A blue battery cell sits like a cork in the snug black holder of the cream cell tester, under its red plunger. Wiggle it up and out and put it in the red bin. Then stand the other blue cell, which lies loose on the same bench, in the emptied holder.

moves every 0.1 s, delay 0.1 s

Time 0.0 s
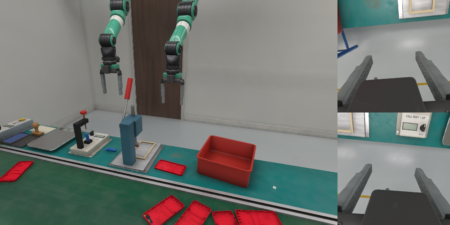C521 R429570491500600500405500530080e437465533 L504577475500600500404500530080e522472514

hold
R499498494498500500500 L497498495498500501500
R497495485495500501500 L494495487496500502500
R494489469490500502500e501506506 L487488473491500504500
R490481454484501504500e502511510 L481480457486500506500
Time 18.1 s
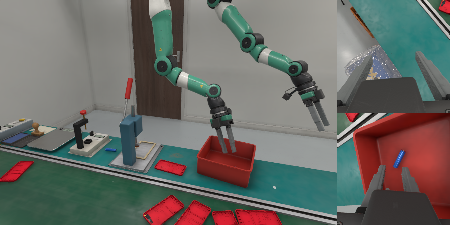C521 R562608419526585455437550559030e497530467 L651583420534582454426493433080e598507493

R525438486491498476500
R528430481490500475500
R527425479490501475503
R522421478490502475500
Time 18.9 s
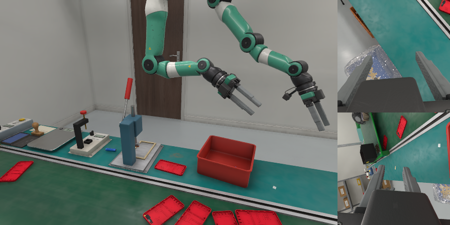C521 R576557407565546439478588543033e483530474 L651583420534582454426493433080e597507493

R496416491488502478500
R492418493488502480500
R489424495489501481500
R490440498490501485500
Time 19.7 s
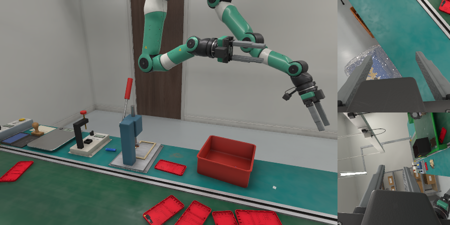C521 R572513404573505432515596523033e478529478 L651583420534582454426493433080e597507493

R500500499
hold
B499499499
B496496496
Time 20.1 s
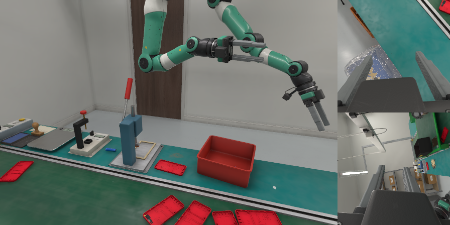C521 R572513404573504432515596522033e478529479 L651583420534582454426493433080e597508493

B491490490
B484482482
B478474474
B471467467
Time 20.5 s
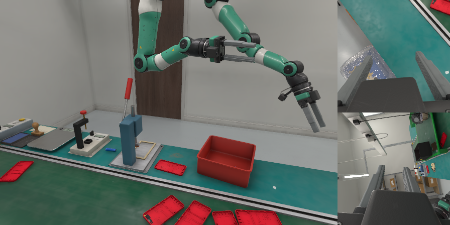C521 R561513402570504429516596522033e472529480 L641583415532582453423493436080e592507491

B466462462
B461457457
B458454453
B455451449
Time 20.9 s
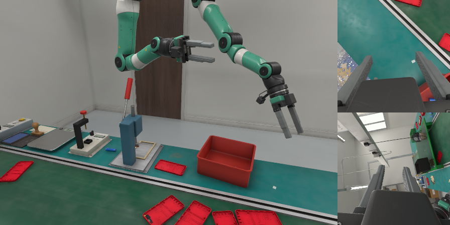C521 R527513399562504421519596520033e449529486 L608583403526582449416493446080e569507484

B453449447
B452448447
B453449448
B455451449
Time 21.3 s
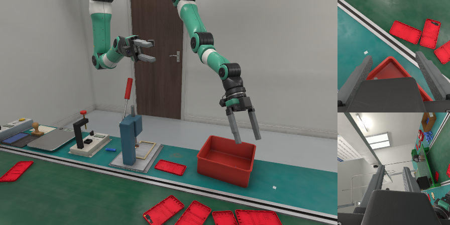C521 R481513401549504413521596517033e418529499 L561583392518582446409493459080e537507479

B457453451
B460456455
B465461460
R501500500 B471467466
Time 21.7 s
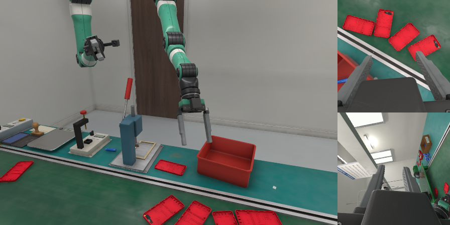C521 R440513410536504407523596514033e392529516 L519583389510582444404493472080e506507478

B476473473
B482480480
B489487487
hold
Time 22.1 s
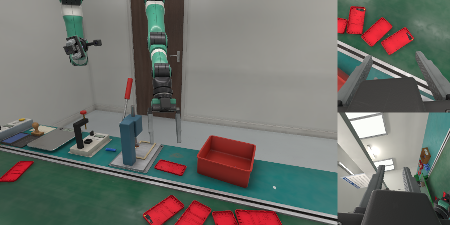C521 R419513417529504404524596512033e377529527 L496583390506582443402493480080e488507480

hold
hold
hold
hold
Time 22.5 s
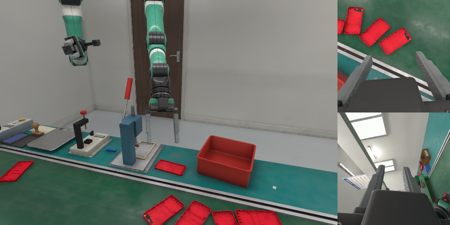C521 R419513416529504404525596512033e376529528 L495583390506582443402493480080e486508481

hold
R502509498502500500500
R504520497506499500500
R508538495511498500500
R511553494515498500500
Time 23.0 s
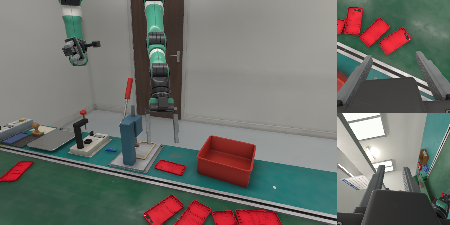C521 R419516416529507404524596514033e376529528 L495583390506582443402493480080e486508481

R513566495519498500500
R514573498522498501500
R514575503523497501500
R513576507523497501500
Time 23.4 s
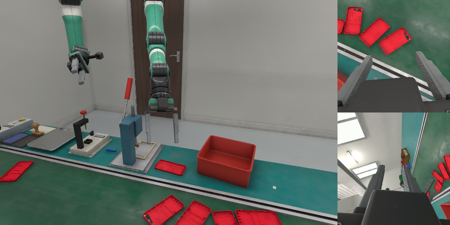C521 R423537414531527409524591535033e377529524 L495583390506582443402493480080e486508481

R511576512524498500500
R510575516524499501500
R509574521525499501500
R507573525525499501500
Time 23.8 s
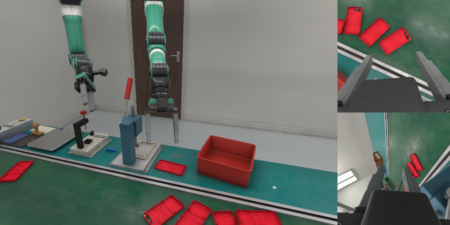C521 R428565418533552421522577560033e379530520 L495583390506582443402493480080e486508481

R506571530526499501500
R504569535527499502500
R503566540527499502500
R501563545527500502500
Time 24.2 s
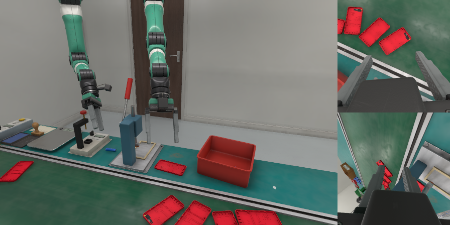C521 R430591428532575442520555581033e382531516 L495583390506582443402493480080e486508481

R500556547527500502500
R499549547525501502500
R498536538520501502500
R498524528514501501500
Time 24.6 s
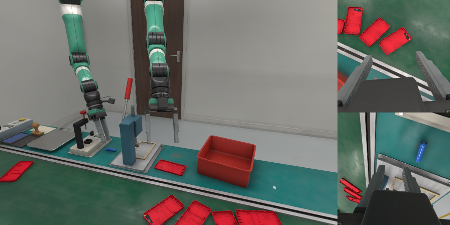C521 R430613444530590469519526595033e384531511 L495583390506582443402493480080e486508481

R499512515508500501500
hold
hold
hold
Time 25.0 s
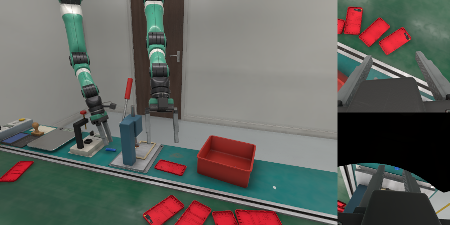C521 R430619452529594481520514597033e385530509 L495583390506582443402493480080e486508481

hold
R499505500503499501500
R499511501506499502494
R499518502509498504500
R499521502511498505493
